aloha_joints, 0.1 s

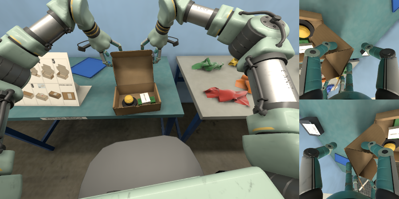R joints 110 25 -93 75 -111 88 69, 662 -102 235, 41 22 -89, -70 70 -14, 70, tips 0 -43 147, 38 21 147, -38 21 147. L joints 99 25 -73 75 -130 104 60, 663 111 235, 41 -22 -89, 70 70 15, 71, tips 0 43 147, 39 -20 146, -38 -21 146. Torso joints 256. Base. Head -8 48. Camera 107 -11 489, 66 -10 -75, -14 -99 0
[1.729, 0.442, -1.280, 1.316, -2.274, 1.815, 1.056, 0.50, 0.000, 0.043, 0.147, 0.039, -0.020, 0.146, -0.038, -0.021, 0.146, 1.912, 0.444, -1.623, 1.314, -1.935, 1.540, 1.200, 0.50, 0.000, -0.043, 0.147, 0.038, 0.021, 0.147, -0.038, 0.021, 0.147, 0.256, 0.000, 0.000, 0.000, -0.144, 0.838]

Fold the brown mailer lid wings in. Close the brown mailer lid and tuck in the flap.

[1.654, 0.592, -1.199, 1.693, -2.334, 1.726, 1.211, 0.50, 0.000, 0.043, 0.147, 0.037, -0.024, 0.146, -0.038, -0.022, 0.146, 1.891, 0.614, -1.565, 1.700, -2.058, 1.405, 1.410, 0.50, 0.000, -0.043, 0.147, 0.037, 0.024, 0.147, -0.037, 0.021, 0.147, 0.256, 0.000, 0.000, 0.000, -0.144, 0.838]
